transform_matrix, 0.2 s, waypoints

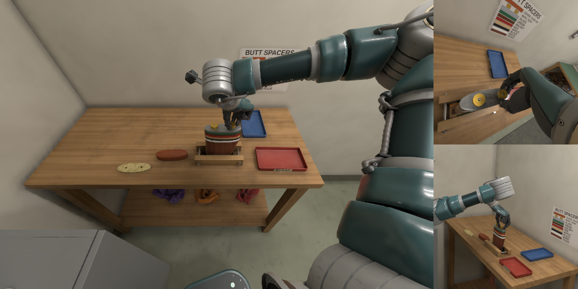R 520 -198 1002, 1 1 -100, 56 -83 0, 18, tips 15 29 124, 24 63 125, 6 61 124, -10 43 57, -22 41 52. Base. Head -18 48. Camera 137 -19 1368, 63 -21 -75, -30 -95 1
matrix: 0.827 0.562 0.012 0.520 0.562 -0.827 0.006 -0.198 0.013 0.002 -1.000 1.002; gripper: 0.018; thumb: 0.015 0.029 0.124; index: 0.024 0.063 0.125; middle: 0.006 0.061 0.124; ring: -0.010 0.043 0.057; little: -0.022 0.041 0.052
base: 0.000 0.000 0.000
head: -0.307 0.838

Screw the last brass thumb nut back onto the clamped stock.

matrix: 0.954 0.300 0.009 0.520 0.300 -0.954 0.013 -0.200 0.012 -0.009 -1.000 0.999; gripper: 0.003; thumb: 0.015 0.039 0.122; index: 0.023 0.057 0.123; middle: 0.006 0.059 0.123; ring: -0.011 0.043 0.057
head: -0.306 0.837
